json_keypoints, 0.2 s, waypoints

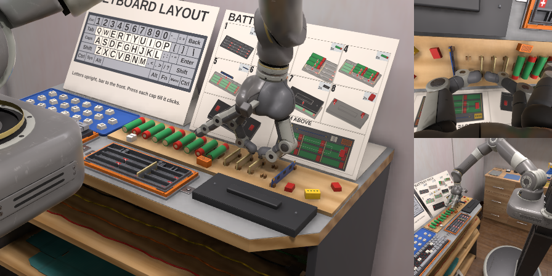R 657 -59 44, 0 12 -99, 2 99 12, 5, tips 0 -15 158, 30 125 157, 0 13 160, -30 125 157. Base. Camera -289 -550 589, 76 49 -43, 55 -83 2
{"arm": {"points": [656.6, -73.1, 162.7, 656.9, -70.8, 42.1, 657.4, -46.4, 45.1], "thumb": [0.0, -15.0, 157.7], "index": [30.3, 125.0, 156.7], "middle": [0.0, 12.8, 159.9], "ring": [-30.3, 124.9, 156.7]}, "base": [0.0, 0.0, 0.000]}

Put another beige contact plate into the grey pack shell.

{"arm": {"points": [657.1, -73.0, 150.6, 657.7, -70.9, 29.9, 658.1, -46.1, 33.0], "thumb": [0.0, -14.6, 157.7], "index": [30.3, 124.1, 156.8], "middle": [0.0, 12.9, 159.9], "ring": [-30.3, 124.7, 157.2]}, "base": [0.2, 0.0, 0.000]}
